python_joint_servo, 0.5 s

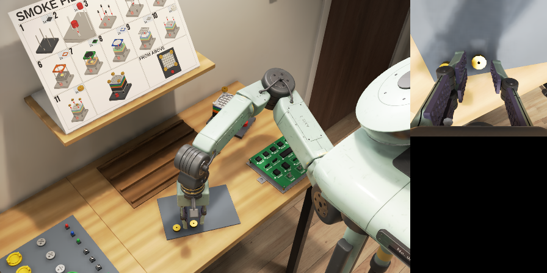R joints 20 105 -81 126 -72 88 -38, 491 270 41, 0 0 -100, -58 -81 0, 33. Torso joints 570. Base. Camera -129 732 1164, 54 -44 -71, -62 -78 1
arm.servo_j([0.344, 1.837, -1.416, 2.193, -1.265, 1.540, -0.657])
arm.gripper.move(0.033)
torso.move(0.570)
base.move(0.000, 0.000, 0.000)

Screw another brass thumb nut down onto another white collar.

arm.servo_j([0.341, 1.822, -1.448, 2.204, -1.296, 1.521, -0.651])
